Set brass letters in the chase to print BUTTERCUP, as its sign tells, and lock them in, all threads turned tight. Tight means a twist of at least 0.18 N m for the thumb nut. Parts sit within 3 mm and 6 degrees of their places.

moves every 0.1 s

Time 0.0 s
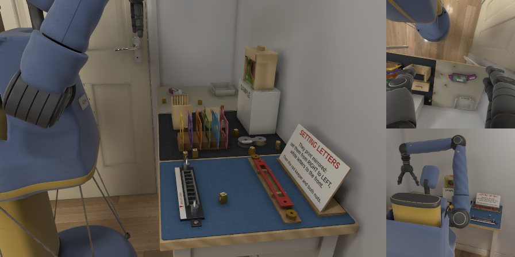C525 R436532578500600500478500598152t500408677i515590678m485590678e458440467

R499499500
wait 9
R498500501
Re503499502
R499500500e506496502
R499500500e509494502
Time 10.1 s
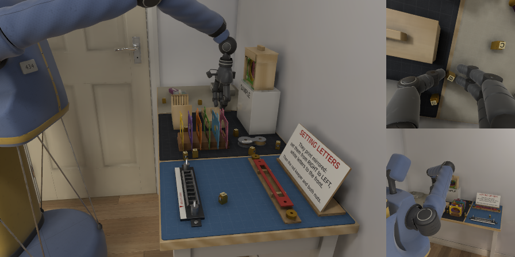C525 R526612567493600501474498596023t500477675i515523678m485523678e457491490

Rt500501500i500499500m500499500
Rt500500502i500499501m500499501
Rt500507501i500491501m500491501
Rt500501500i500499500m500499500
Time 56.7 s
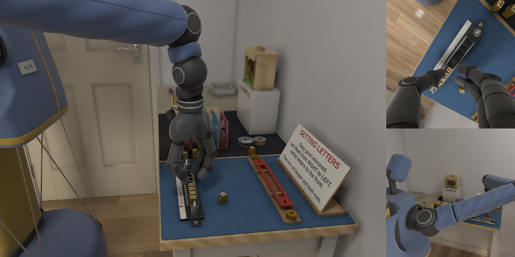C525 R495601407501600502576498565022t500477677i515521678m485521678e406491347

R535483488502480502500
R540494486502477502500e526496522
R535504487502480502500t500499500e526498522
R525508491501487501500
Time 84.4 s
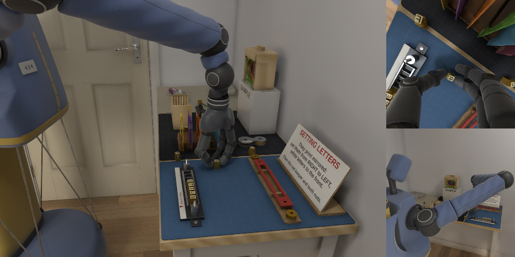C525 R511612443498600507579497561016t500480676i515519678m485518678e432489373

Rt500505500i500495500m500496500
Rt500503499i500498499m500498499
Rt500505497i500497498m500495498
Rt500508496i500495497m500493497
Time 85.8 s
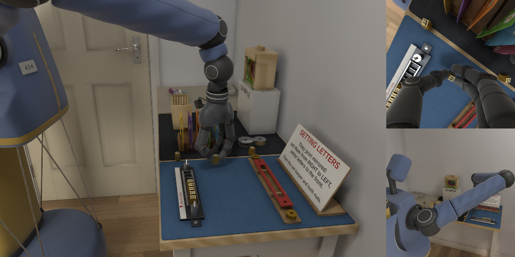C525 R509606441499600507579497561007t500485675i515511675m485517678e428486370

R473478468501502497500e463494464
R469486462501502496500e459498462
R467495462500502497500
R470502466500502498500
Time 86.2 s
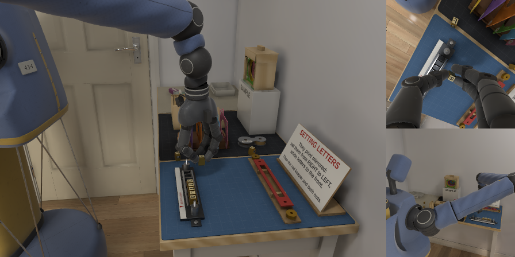C525 R497600425505600508580492559007t500485675i515510675m485517678e411485354

R478508475500501499500
R486512484
R493511494500500500500
R498508499
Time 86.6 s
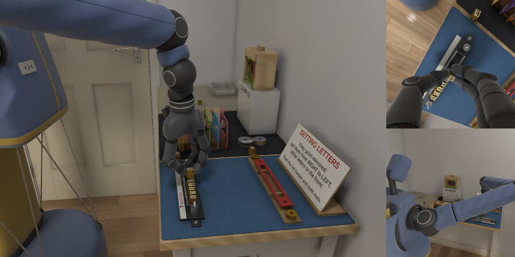C525 R491605418506599509581490558007t500485675i515510675m485517678e403490346

R499504500
R499501501
hold
hold
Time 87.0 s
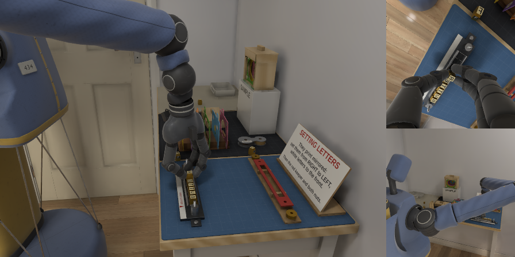C525 R491607417506599509581490558007t500485675i515510675m485517678e403491346

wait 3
R499500501
R499501500499501500500
R499503500e502501501
R499504501e501501500
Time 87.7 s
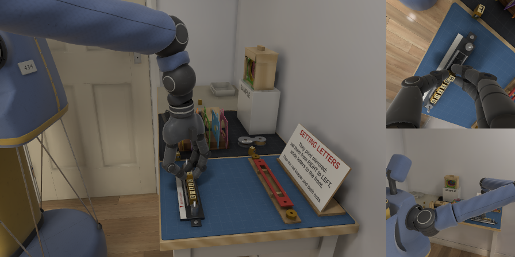C525 R491608417506600508581491557007t500485675i515510675m485517678e404491346

R499504501
R500503501t500504499m500490496
R500502501
hold
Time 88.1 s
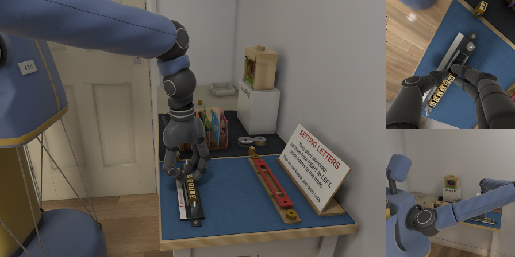C525 R491610417506600508581491557007t500484675i515510675m485517677e405491346

R499499501
hold
hold
Rt500503499m500495498
Rt500501500m500500501
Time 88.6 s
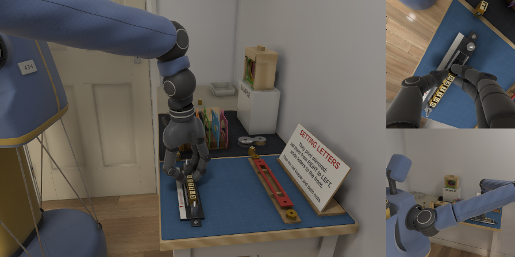C525 R491610417506600508581491557007t500484676i515510675m485517677e405492346

Rt500498500i500502500m500502500
Rt500497500i500503500m500503500
Ri500503500
hold
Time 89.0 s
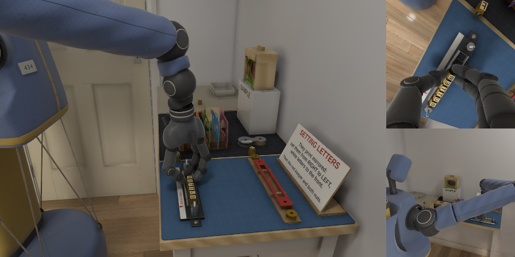C525 R491610417506600508581491557013t500481676i515513675m485520678e405492346

Rt500498500i500504501
Ri500505502
Ri500506502
Rt500499501
Ri500503501
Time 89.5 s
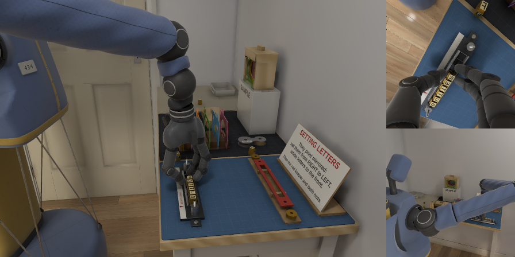C525 R491610417506600508581491557018t500479676i515519677m485520678e405492346

R499493501t500498501i500503501m500502501
R499483501t500498500
R499471505501500500500
R499461512m500501500e497484505
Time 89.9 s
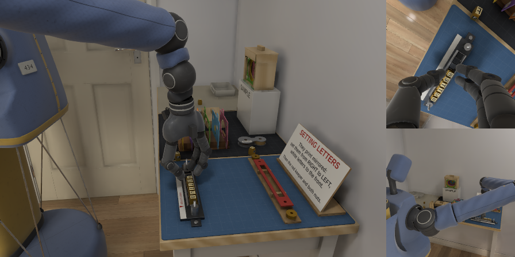C525 R491604418506599508581490557022t500477677i515521678m485521678e403489346

R501456525502499501500t500497500i500504500m500504500e503479511
R502457539502499501500t500497500e511479517
R503463548503499502500m500503500e517481522
R503468554503499502500e520484524
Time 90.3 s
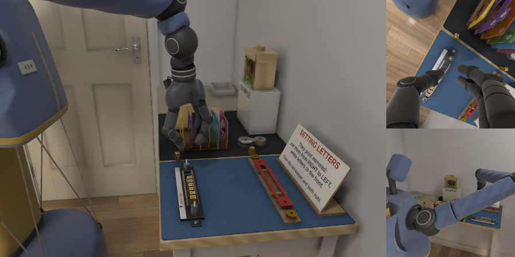C525 R492587432505599512581489558028t500474677i515524678m485525678e406480353

R503474556504499502500e522488525
R503480559504498502500e524492525
R503485560505498502500e525495526
R503489562505499502500e526498527
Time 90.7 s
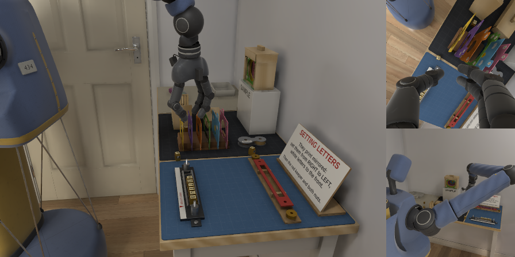C525 R493578457501599517580489559029t500474677i515525678m485525678e417474365

R503492562505499502500e526501526
R503495562506498502500e527504527
R503496562506498502500e527506528
R503499561506499502500e527508529
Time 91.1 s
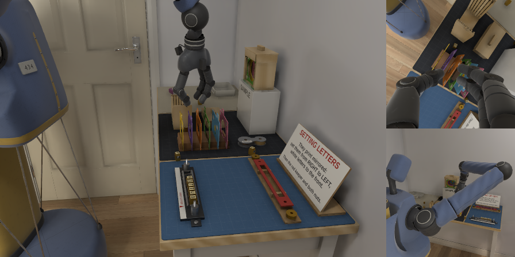C525 R495576480498597523579487560029t500474677i515525678m485525678e428474379

R503500563506499502500e527510530
R503502562506499501500e527512530
R503503562506498501500e526514531
R504504561506498502500e526515532
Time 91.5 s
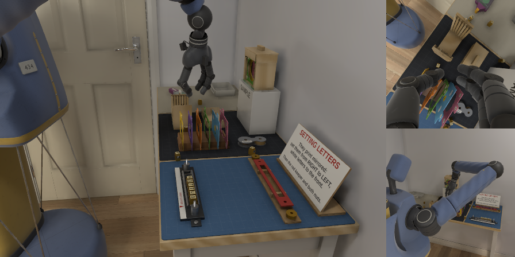C525 R496577510494595531578485560029t500474677i515525678m485525678e440477393

R504506561506499502500e525516534
R503507562506499501500e524517534
R503508561505499501500e523519535
R503510561505499501500e523521537
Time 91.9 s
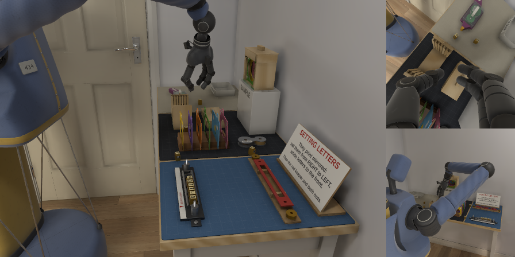C525 R498580536490592537577483561029t500474677i515525678m485525678e450483410

R504512561505499501500e521521538
R504513561505499501500e520522541
R504514560505500501500e518523540
R504516560505500500500e517525541
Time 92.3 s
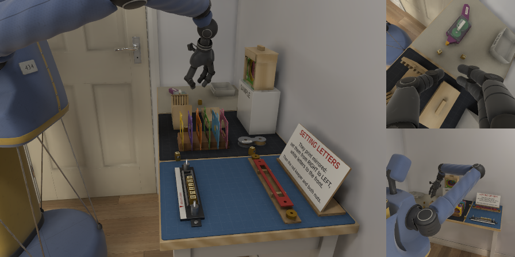C525 R500586562487589543577482561029t500474677i515525678m485525678e459490429

R503520555504499500500e515525541
R503523550504499500500e513526539
R503525539e510525531
R502526525502501500500e508524521
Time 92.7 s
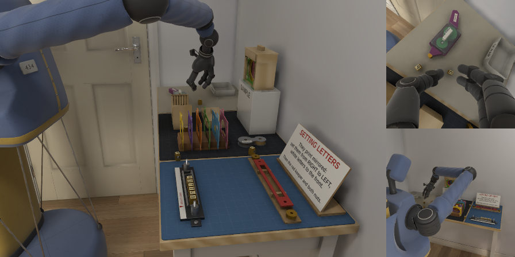C525 R501594582485587546576480561029t500474677i515525678m485525678e464500446

R501522514e505518510
R500516505501500499500
R500509501
R500504500
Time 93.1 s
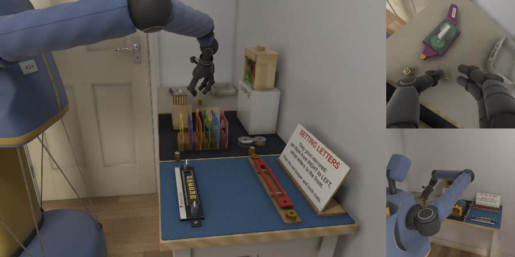C525 R501603587486587548576479561029t500474677i515525678m485525678e465505449

hold
hold
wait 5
R499500501
hold
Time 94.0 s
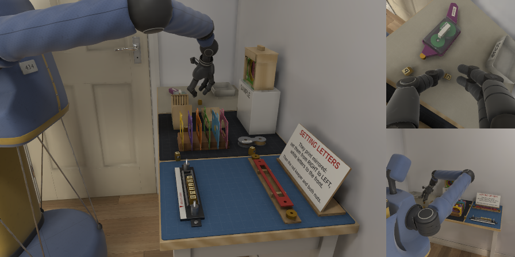C525 R501603587486587548576479561029t500474677i515525678m485525678e465505448

R499500500
hold
hold
hold
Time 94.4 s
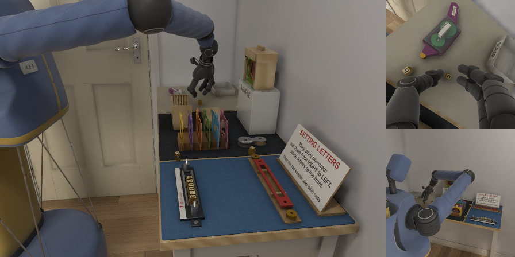C525 R501604587486587548576479561029t500474677i515525678m485525678e465505448

R499506501
R499513501
R499517501500501500500
R499516501t500501500m500499500
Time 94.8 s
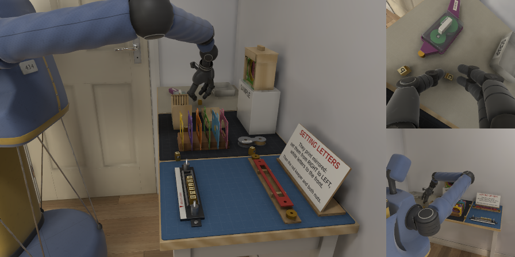C525 R501609587486587548577479561029t500474677i515525678m485525678e466509448

R499511501t500504499i500498499m500497499
R499506501t500502500i500498500m500498500
Rt500503499i500497499m500497499
Rt500499500i500499500m500499500
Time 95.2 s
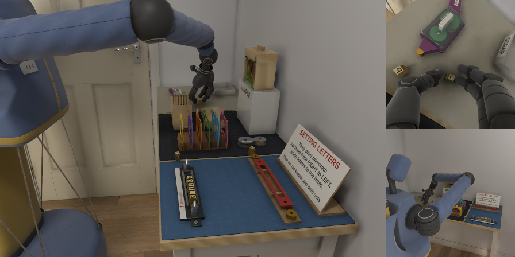C525 R501612587486587548577479560023t500477676i515523677m485522678e466511448

Rt500503500i500497500m500496500
Rt500504501i500491501m500496501
Rm500495500
Rt500504500i500496500m500495500
Rt500501500m500498500
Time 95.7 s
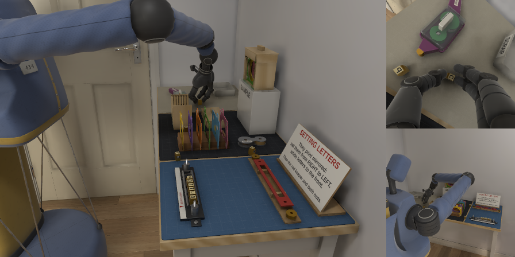C525 R501612587486587548577479560014t500481677i515515678m485518678e466511448

Rt500504499i500497499m500496499
Rt500507497i500495498m500495498
R499500501t500505498i500496499m500496498
Rm500496499
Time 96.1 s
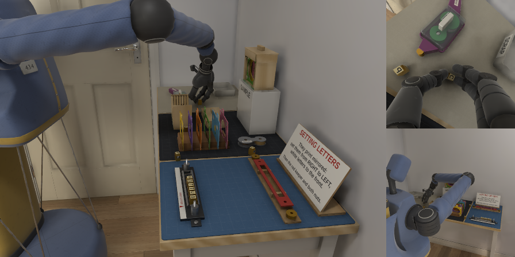C525 R501612587486587548577479560009t500484676i515512677m485517678e466511448

Rm500495498
Ri500499500
hold
Rt500503499
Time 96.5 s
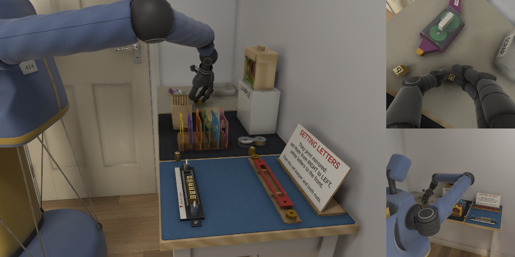C525 R501612587486587548577479560008t500484676i515511677m485517678e466511448

R499497500m500494498
R499488500500499500500t500504499
R499478497500497499500i500499500e497484500
R498469486498493496500
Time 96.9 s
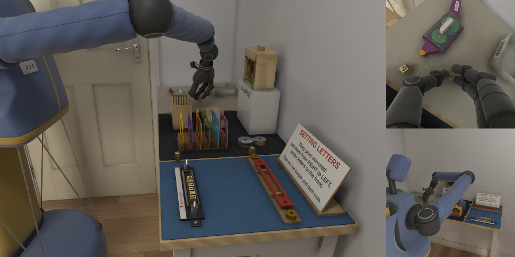C525 R501606586486587547575478563008t500484676i515511677m485517678e466508448

R497464473497489493500
R497462461496485491500t500505499i500499500m500493498
R497464452495481491500t500506498i500498499m500492497e483453478
R497467448494478490500t500507497m500491497e480450480
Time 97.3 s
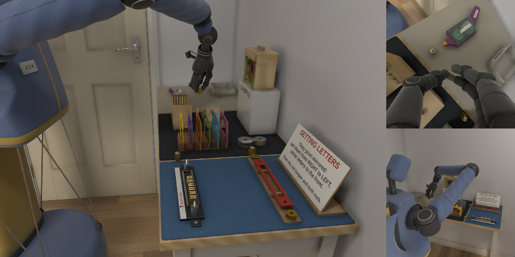C525 R500591567488591539554473579007t500484676i515509676m485517678e460490439

R497470446494476489500t500507497i500497499m500490497e478451482
R496473445493474489500t500507497e476452485
R496475444492471490500m500489496e474452489
R496477443491470491500e473453494
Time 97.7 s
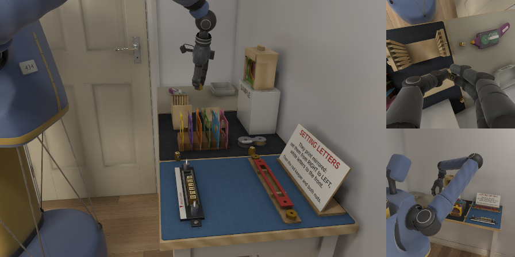C525 R499580543490596527515475596005t500485676i515507676m485517678e450469430

R496479442491468491500e471454497
R496481441490467492500e470455500
R496483441490466493500e470458504
R497485441489465494500
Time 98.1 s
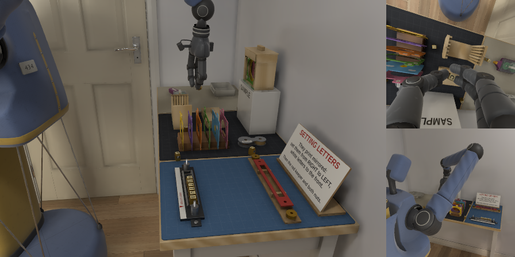C525 R498573517493599510465488593005t500485676i515507676m485517678e436450428

R496488440488465496500
R496491439488464498500e473467513
R496494439488464499500e479476507
R497496438488464500500e491493491
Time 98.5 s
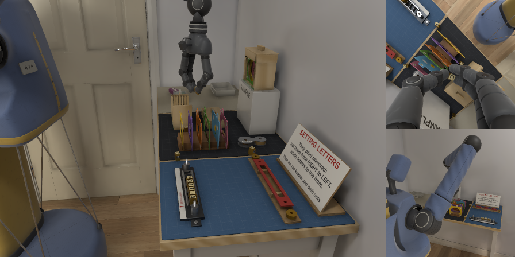C525 R496570491496600492423502564005t500485676i515507676m485517678e424436429

R496499438488465502500t500506498e503510475
R497503438488466504500e506516472
R496506439487467505500e500506484
R495509441487468506500e501506487
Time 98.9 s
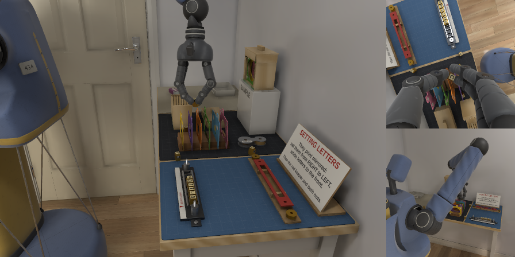C525 R495572464499597475402504519005t500485676i515507676m485517678e424439418

R495511442487469507500e502507486
R496519442488472508500e502507489
R497524442489473508500t500505498i500501500m500490496e503506494
R497530447489476508500e509514489
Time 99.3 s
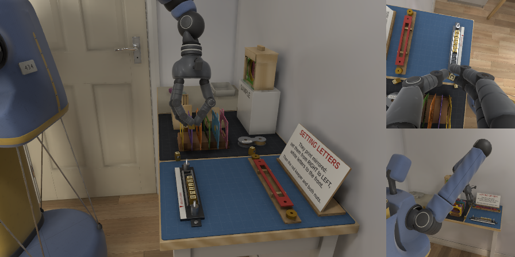C525 R494579442501593463402494482005t500485676i515507676m485517678e423441412

R497535451490478508500e516527480
R497541458491481508500
R497542466493484507500t500506498i500499500
R498537480494489504500t500507498m500489496
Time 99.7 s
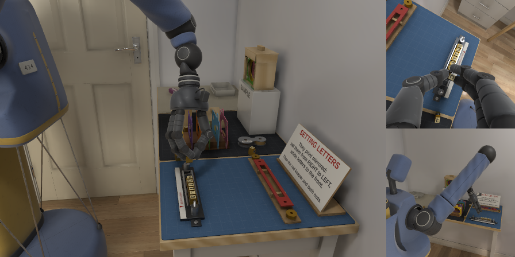C525 R493597422503588452413478455005t500485676i515507676m485517678e429451406

R498530491496493502500
R499521499498496501500
R499513500t500506498m500491497e510518493
R499506501t500505498i500501500e507518488
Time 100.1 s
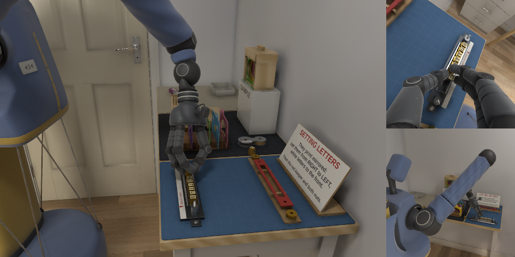C525 R493606420504586450416476452005t500485676i515507676m485517678e434458406

R499502500t500504498m500492497e504515488
R499500501t500503499i500502501e503510493
Ri500502501
Rm500491497
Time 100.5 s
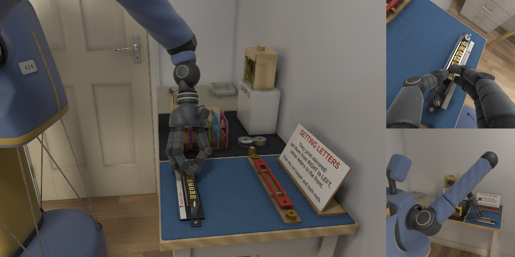C525 R493607420504586450416476452006t500484677i515508676m485517678e435461402

Rt500505498
Rm500492497
Rt500504498
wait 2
Rt500506498i500499500m500491497
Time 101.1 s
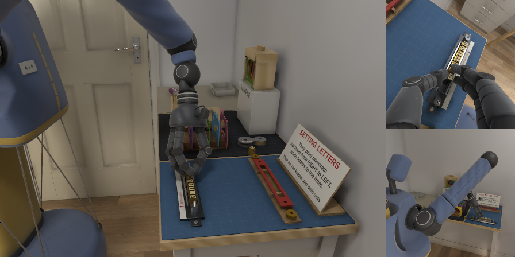C525 R493607420504586450416476452007t500484676i515509676m485517678e435461402

Rt500507498
Ri500498499
Rm500490497
Rt500505498m500491497
Ri500501500m500492497
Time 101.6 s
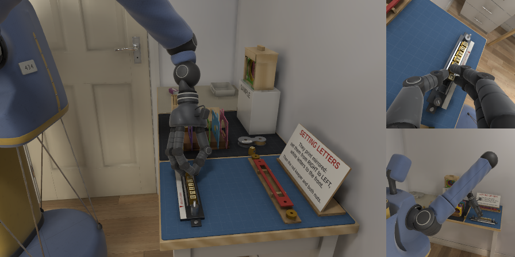C525 R493607420504586450416476452005t500484676i515507676m485517679e435461403

Rt500504499i500502501
Rt500503499m500493497
R499498501500499500500
R499499501499498501500m500493498
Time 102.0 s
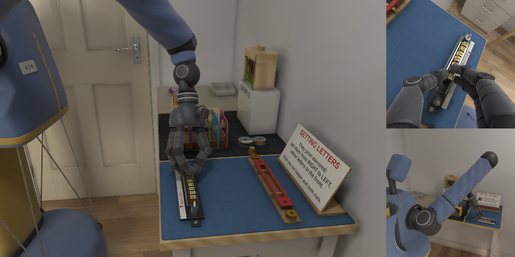C525 R493606420504586450416476451007t500484677i515509676m485517678e435461402

R499501501
R500502502
R500502501t500503499i500501501
R499502501m500494498
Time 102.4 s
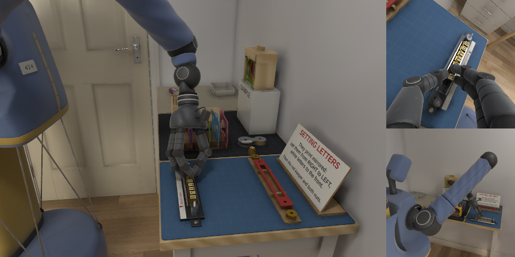C525 R493608420504586449417475451007t500484677i515509677m485517679e436462403

R499501501
R499500501t500502499i500501500
Rm500495498
Ri500502500
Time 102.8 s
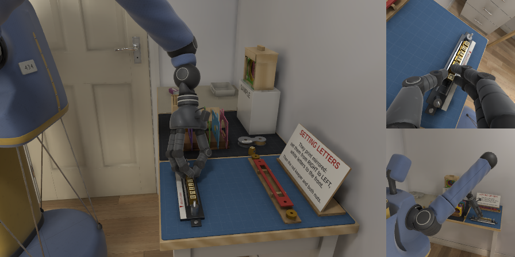C525 R493608420504586449417475451008t500483677i515510677m485517678e436462403

Rt500503499i500501501m500494498
Rt500505498i500499500m500493498
Rm500495498
Rt500501500i500500499m500498500
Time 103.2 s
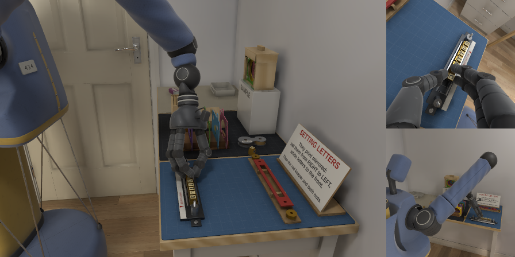C525 R493608420504586449417475451007t500483677i515510677m485517679e436462403

Rt500499500i500501500m500501500
Rt500497500i500503500m500502500
Rt500496500i500504501m500503500
Rt500495500i500506501m500504500
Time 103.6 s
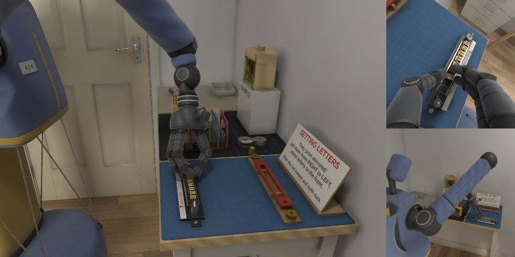C525 R493608421504586449417475451013t500480677i515512676m485519679e436462403

Rt500497500m500503500
Ri500505501
hold
Ri500503500
hold
Ri500502500
